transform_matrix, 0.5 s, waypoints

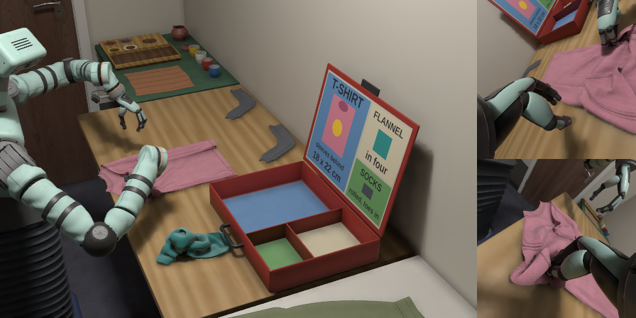R 487 -162 797, 0 4 -100, 11 99 4, 0, tips 13 31 105, 18 42 105, 3 40 105. L 509 79 903, -7 4 -100, -86 50 8, 34, tips 13 -16 105, 18 -63 105, 3 -63 105. Base. Camera 138 -1792 1882, 32 80 -51, 92 -38 -2
right matrix: -0.994 0.110 0.000 0.487 0.110 0.993 0.038 -0.162 0.004 0.037 -0.999 0.797; gripper: 0.000; thumb: 0.013 0.031 0.105; index: 0.018 0.042 0.105; middle: 0.003 0.040 0.105
left matrix: -0.502 -0.862 -0.070 0.509 -0.865 0.501 0.041 0.079 0.000 0.081 -0.997 0.903; gripper: 0.034; thumb: 0.013 -0.016 0.105; index: 0.018 -0.063 0.105; middle: 0.003 -0.063 0.105
base: 0.000 0.000 0.000

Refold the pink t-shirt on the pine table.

right matrix: -0.994 0.110 -0.004 0.486 0.110 0.994 0.024 -0.127 0.007 0.023 -1.000 0.853; thumb: 0.018 0.072 0.080; index: 0.014 0.015 0.088; middle: 0.005 0.027 0.097
left matrix: -0.502 -0.862 -0.070 0.518 -0.865 0.501 0.041 0.084 0.000 0.081 -0.997 0.905
